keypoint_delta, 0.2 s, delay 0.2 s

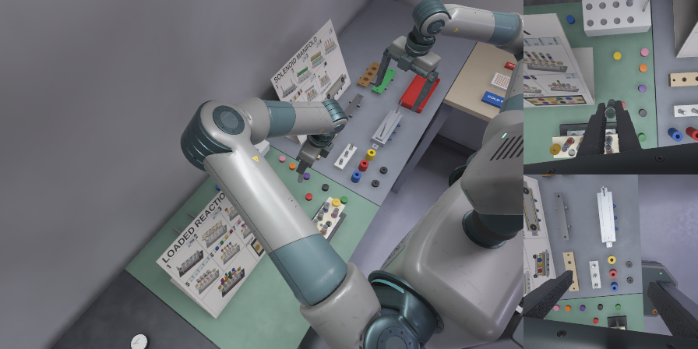R 407 772 774, 0 100 0, 66 0 -76, 128. L 112 879 577, -16 98 10, 50 -1 86, 16. Base. Camera 1095, -1 85 53, 100 1 0

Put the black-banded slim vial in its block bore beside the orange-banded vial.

R500500500 L568502398497500488510499517 B500500500
